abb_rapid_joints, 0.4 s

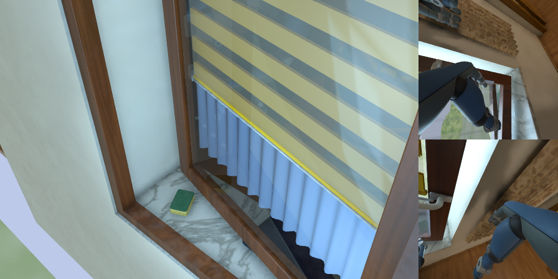R joints 138 5 37 99 96 38 -95, 735 -33 1349, 0 0 -100, 100 0 0, 154, tips 26 -17 196, 37 167 199, 7 168 200, -22 168 194. L joints 139 -25 13 128 43 41 -45, 600 207 1178, 20 54 -82, -95 30 -3, 82, tips 27 -1 198, 27 -148 200, 11 -70 119, -18 -65 106. Torso joints 546. Camera 719 1391 2129, -1 -76 -65, -100 5 -4
T_ROB_R: MoveAbsJ [138.2,5.3,37.2,98.7,96.1,37.7,-94.9], vmax, fine, tool0;
T_ROB_R: g_MoveTo 153.6;
T_ROB_R: Set_thumb [26.3,-17.3,196.4];
T_ROB_R: Set_index [37.1,167.0,198.5];
T_ROB_R: Set_middle [7.0,167.8,199.6];
T_ROB_R: Set_ring [-22.1,168.4,193.7];
T_ROB_L: MoveAbsJ [138.9,-24.6,13.1,128.3,43.4,40.7,-44.6], vmax, fine, tool0;
T_ROB_L: g_MoveTo 81.7;
T_ROB_L: Set_thumb [26.7,-1.2,198.4];
T_ROB_L: Set_index [26.6,-147.6,200.1];
T_ROB_L: Set_middle [10.6,-70.0,118.9];
T_ROB_L: Set_ring [-18.4,-64.9,106.3];
Set_torso [546.1];

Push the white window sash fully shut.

T_ROB_R: MoveAbsJ [138.2,5.4,37.3,98.8,96.4,37.8,-95.1], vmax, fine, tool0;
T_ROB_L: MoveAbsJ [119.9,-23.3,13.6,113.1,48.9,56.8,-66.5], vmax, fine, tool0;
T_ROB_L: g_MoveTo 71.2;
T_ROB_L: Set_thumb [26.7,-10.1,198.0];
T_ROB_L: Set_index [26.5,-139.6,200.0];
T_ROB_L: Set_middle [10.6,-70.1,117.7];
T_ROB_L: Set_ring [-18.4,-64.6,104.7];
